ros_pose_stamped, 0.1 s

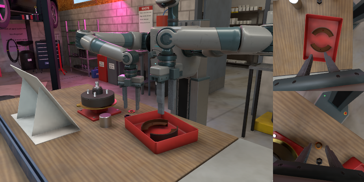R 410 60 30, 0 0 -100, -48 88 -1, 58. L 490 400 137, 0 0 -100, -99 -10 0, 47. Camera 1043 963 437, -57 -77 -28, -80 60 -2
right_pose: {position: {x: 0.4102, y: 0.0604, z: 0.0302}, orientation: {x: -0.245, y: 0.969, z: -0.003, w: 0.001}}
right_gripper: {position: 0.0580}
left_pose: {position: {x: 0.4895, y: 0.3997, z: 0.1368}, orientation: {x: 0.742, y: -0.670, z: 0.000, w: 0.001}}
left_gripper: {position: 0.0474}

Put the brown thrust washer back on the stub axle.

right_pose: {position: {x: 0.4107, y: 0.0603, z: 0.0279}, orientation: {x: -0.245, y: 0.970, z: -0.002, w: 0.001}}
left_pose: {position: {x: 0.4898, y: 0.3996, z: 0.1368}, orientation: {x: 0.742, y: -0.670, z: 0.000, w: 0.001}}
